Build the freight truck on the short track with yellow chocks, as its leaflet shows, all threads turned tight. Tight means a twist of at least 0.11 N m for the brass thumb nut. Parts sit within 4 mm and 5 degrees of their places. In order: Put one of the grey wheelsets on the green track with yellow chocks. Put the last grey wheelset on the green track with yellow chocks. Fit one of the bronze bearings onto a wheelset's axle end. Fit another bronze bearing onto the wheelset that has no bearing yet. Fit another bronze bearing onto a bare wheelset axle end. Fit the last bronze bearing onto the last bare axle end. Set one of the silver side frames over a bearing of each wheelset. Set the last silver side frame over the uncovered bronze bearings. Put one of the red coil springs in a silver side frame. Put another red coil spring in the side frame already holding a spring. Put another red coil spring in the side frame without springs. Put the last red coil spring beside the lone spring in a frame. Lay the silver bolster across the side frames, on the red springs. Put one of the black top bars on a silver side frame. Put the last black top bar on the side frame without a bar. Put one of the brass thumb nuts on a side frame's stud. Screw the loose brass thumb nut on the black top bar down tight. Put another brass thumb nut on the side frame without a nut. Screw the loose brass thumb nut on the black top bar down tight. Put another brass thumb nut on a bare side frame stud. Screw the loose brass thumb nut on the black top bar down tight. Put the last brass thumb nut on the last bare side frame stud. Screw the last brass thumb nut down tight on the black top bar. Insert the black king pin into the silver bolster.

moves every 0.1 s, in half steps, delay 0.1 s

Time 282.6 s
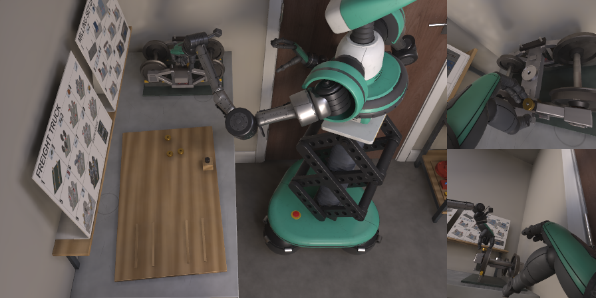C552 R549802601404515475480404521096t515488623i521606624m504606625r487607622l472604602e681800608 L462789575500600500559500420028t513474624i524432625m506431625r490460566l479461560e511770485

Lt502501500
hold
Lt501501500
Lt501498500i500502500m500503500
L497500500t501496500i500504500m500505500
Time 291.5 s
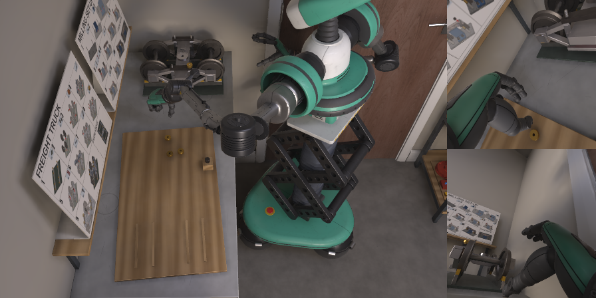C552 R530802611402514488483404524096t515488623i521606624m504606625r487607622l472604602e661800600 L443799521501600501583500445036t515478624i523428625m506428625r490460566l479461559e508727439

L505546455500486500500
L502540477500492500500
L500530493
L501516498
hold
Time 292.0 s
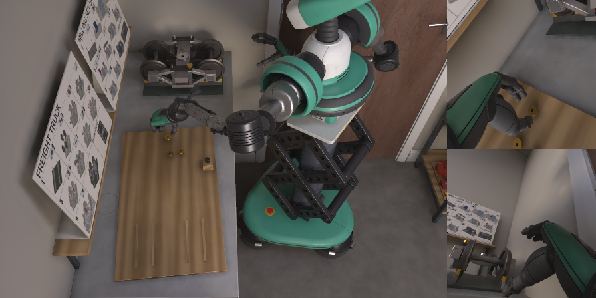C552 R530802610402515488483404524096t515488623i521606624m504606625r487607622l472604602e661800600 L444811510501600501590500456036t515478624i523428625m506428625r490460566l479461559e511724438

hold
hold
hold
L499500502
hold
hold
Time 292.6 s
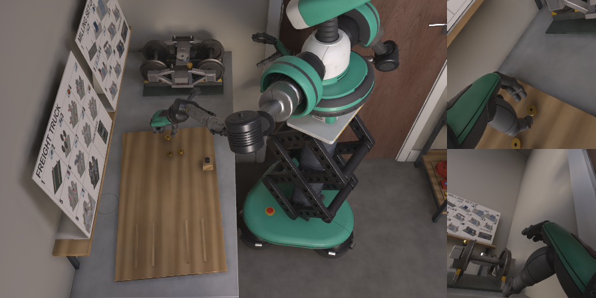C552 R530802610402515488483404524096t515488623i521606624m504606625r487607622l472604602e661800600 L444811510501600501590500456036t515478624i523428625m506428625r490460566l479461559e511724438

hold
L500514500498498499500
L500526500
L500528500
L500524500
L500520500
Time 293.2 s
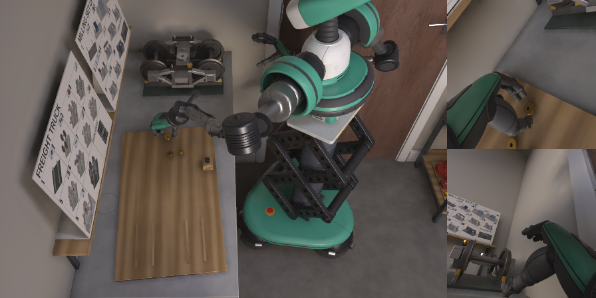C552 R529802610402515488483404524096t515488623i521606624m504606625r487607622l472604602e661800600 L444816510501600500590499456036t515478624i523428625m506428625r490460566l479461559e508727438

L500512500
L500506500
hold
hold
hold
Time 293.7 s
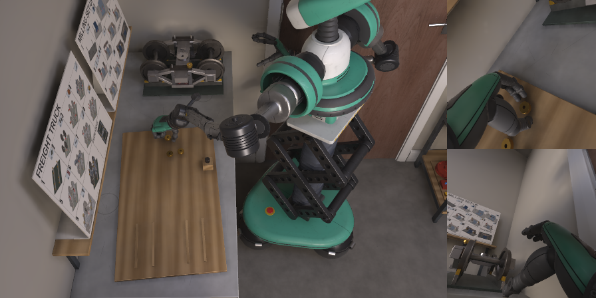C552 R530802610402515488483404524096t515488623i521606624m504606625r487607622l472604602e661800600 L444819510501600500590499456036t515478624i523428625m506428625r490460566l479461559e508728438

Lt500495500i500505500m500505500
hold
Lt500495500i500505500m500505500
Lt500496500i500505500m500505500
Lt500496500i500505500m500505500
Lt500496500i500505500m500505500
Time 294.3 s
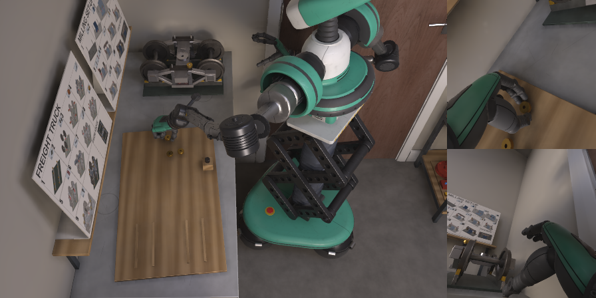C552 R530802610402515488483404524096t515488623i521606624m504606625r487607622l472604602e661800600 L444819510501600500590499456021t515472624i524436625m506436625r490460566l479461559e508728438

Lt500496500i500505500m500505500
Lt500501500i500501500m500505500
Lt501495499i500502499m500502499
Lt501488496i499504498m500503497r500500497l500499498
Lt501485495i499505498m500504497
Lt501489497m500504498r500500497l501500497
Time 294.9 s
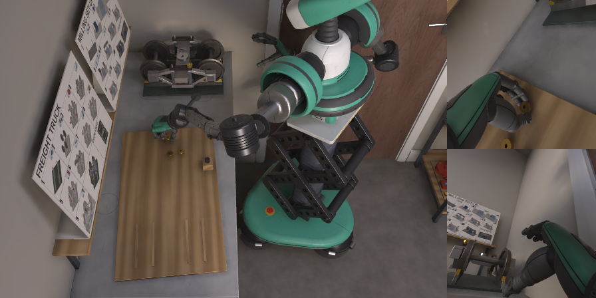C552 R530802610402515488483404524096t515488623i521606624m504606625r487607622l472604602e661800600 L444819510501600500590499456017t515470624i524438625m506438625r490460564l479461558e508728438

L500488503i499506499m500505499r500500497l501500498
L501468506i499507498m499506498r500500497l501500498
L501452520r500500497l500500498
L498444545500504500500t501489497r500500497l500500498
L495440565498504499500t501488497m500505498l500500498
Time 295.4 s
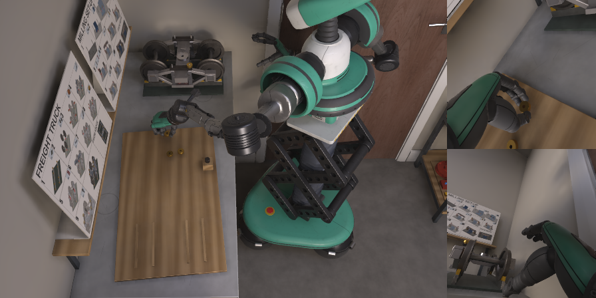C552 R530802610402514488483404524096t515488623i521606624m504606625r487607622l472604602e661800600 L444811514501600500590499456016t515470624i524438625m506439625r490460560l479460554e508727438

L493438579498504499500r500499497l500499498
L492436585497506500500t501487496l500499498
L493434586497506500500t501486496i499507498m500506498
L493432586498506499500r499499499l500499499
L493434586497506498500e430620588
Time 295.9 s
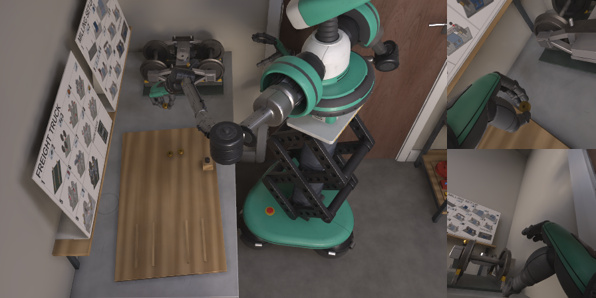C552 R530802610402515488483404524096t515488623i521606624m504606625r487607622l472604602e661800600 L442794536501600498587498451016t515469624i524438625m506438625r491459557l479459552e493752447

L495436587497506498500m500507497r499498499
L498436589497506500500
L499440592498504503500
L499446595500502507500
L499456598501500508500
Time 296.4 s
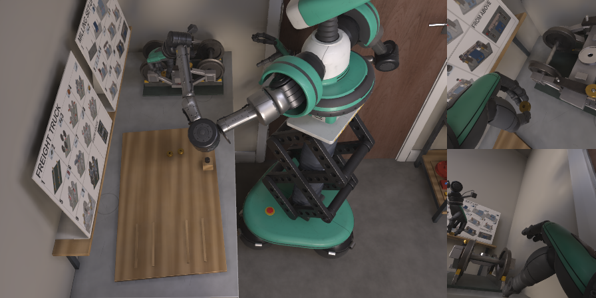C552 R529802610402515488483404524096t515488623i521606624m504606625r487607622l472604602e661800600 L441777560501600495585497447016t515469624i524438625m506439625r490457556l478459551e478766478

L501464599505498511500
L503472603505498511500
L505482604507496507500
L506494605510496503500
L509508605512496496500
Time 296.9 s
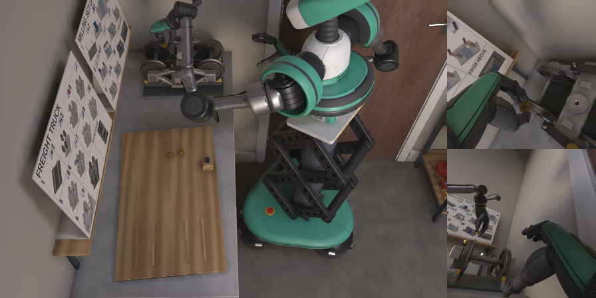C552 R530802610402515488483404524096t515488623i521606624m504606625r487607622l472604602e661800600 L442769588494600499586505449016t515469624i524438625m506439625r490457556l478459551e475764505

L509518602510496493500
L508526599506498492500e515492576
L508530589501500496500e518488569
L507532573497502498500e519490560
L506532551496504499500
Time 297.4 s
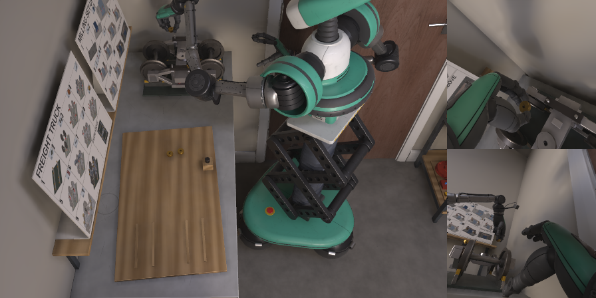C552 R529802611402515488483404524096t515488623i521606624m504606625r487607622l472604602e661800600 L445774615500600502587501450016t515469624i524438625m506439625r490457556l478459551e480761526

L500534527496502499500
L497532510
L499532502
L500524500
hold
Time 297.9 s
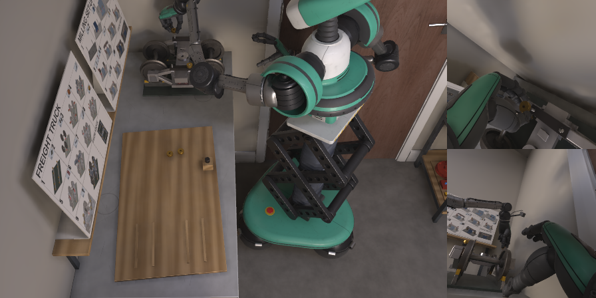C552 R529802610402515488483404524096t515488623i521606624m504606625r487607622l472604602e661800600 L445783620500600499586499449016t515469624i524438625m506439625r490457556l478459551e482764529

hold
hold
L501502498
L500506497t502486496
L498508499502500501500
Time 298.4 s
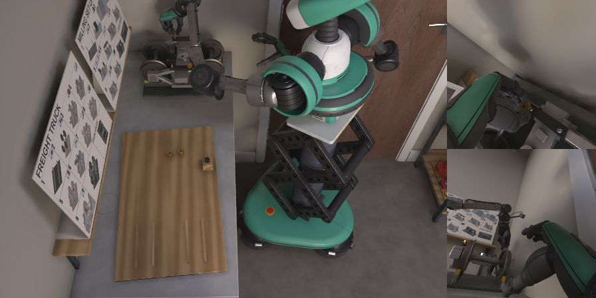C552 R530802610402515488483404524096t515488623i521606624m504606625r487607622l472604602e661800600 L445784620500600500586499449016t515469624i524438625m506439625r490457556l478459551e482764529

L500508500
L500510500
L500510500
L500510500
L500508500
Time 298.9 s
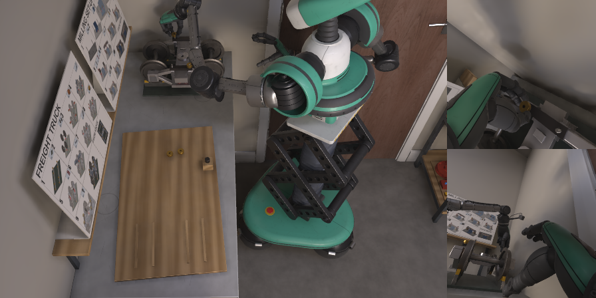C552 R530802610402515488483404524096t515488623i521606624m504606625r487607622l472604602e661800600 L445787620500600500586500449016t515469624i524438625m506439625r490457556l478459551e482766528

L500506500500524500500
L500502500500566500500
L498500499500572500500
L498500499500538500500
hold
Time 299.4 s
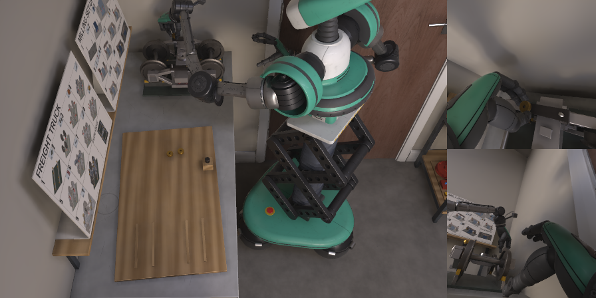C552 R529802610402515488483404524096t515488623i521606624m504606625r487607622l472604602e661800600 L445788620500600500560500420016t516470624i524438625m506439625r490457556l478459551e480767523

hold
hold
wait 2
L501502498500502500500
hold
hold
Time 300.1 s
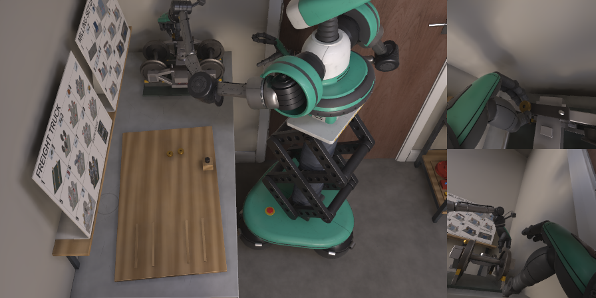C552 R530802611402514488483404524096t515488623i521606624m504606625r487607622l472604602e661800600 L445788620500600500559500419016t516469624i524438625m506439625r490457556l478459551e480767523

Lt500489497i499506498m500504498
Lt500496499i500502499m500501499
Lt500501500i500499500m500499500
Lt500502500i500499500m500499500
Lt500502500i500498500m500499500
Lt500502500i500498500m500498500
Lt500504500i500495500m500494500r500501501l500501501
Lr500501502l501502503
Lt499502500i499497500r500502506l501502505
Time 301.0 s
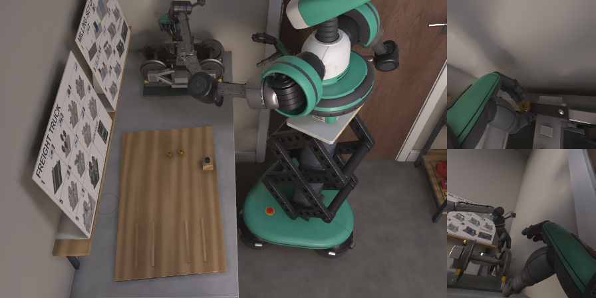C552 R529802610402515488483404524096t515488623i521606624m504606625r487607622l472604602e661800600 L445788620500600500559500419023t516473624i524434625m506435625r490457556l478459551e480768523

Lr500501504l500500504
L499500502r500502504l500500503
L495500511r500502503
L490498517r500501503l500500502
L483498510
